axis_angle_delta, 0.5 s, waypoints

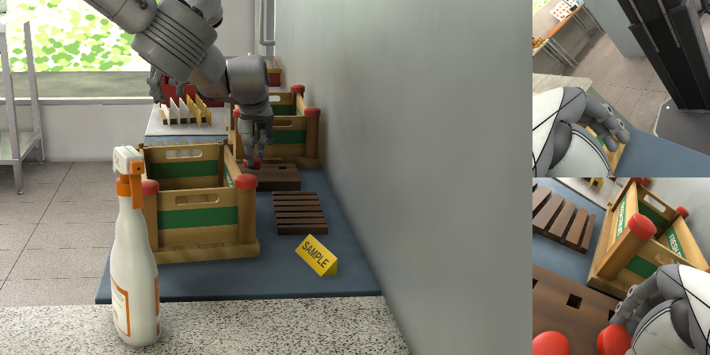R 610 42 862, 0 -1 -100, 46 89 0, 30, tips 15 27 134, 25 74 135, 6 74 135, -11 44 66. L 448 148 992, 0 -1 -100, 71 70 0, 51, tips 13 -17 134, 25 -84 136, 7 -84 135, -11 -44 71. Base. Camera 229 -1400 1336, 26 91 -33, 96 -27 1

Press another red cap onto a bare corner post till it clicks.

right position: -3.7 -3.8 8.8; rotation: -0.51 0.83 0.22 0.3; gripper: 1.6; thumb: 0.4 4.1 -1.7; index: -0.3 -2.3 -0.7; middle: 0.0 -2.0 -0.8; ring: 0.0 0.2 -0.5
left position: 0.0 0.0 0.0; rotation: 0.53 -0.15 -0.83 0.6; gripper: 5.1; thumb: 0.0 -0.1 0.0; index: 0.0 0.0 0.0; middle: 0.0 -0.1 0.0; ring: 0.0 0.0 -0.1
base: 0.0 0.0 0.0
